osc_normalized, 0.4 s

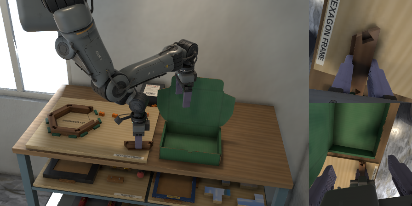R 463 13 271, 0 0 -100, 0 -100 0, 94. L 287 37 42, 0 0 -100, 18 98 0, 28. Base. Camera 64 -1164 1007, 20 83 -53, 98 -21 3

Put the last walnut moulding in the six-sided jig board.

[0.000, 0.000, 0.000, 0.000, 0.000, 0.000, -1.00, -0.013, 0.016, 0.152, -0.001, -0.001, -0.028, 0.99, 0.000, 0.000, 0.000]
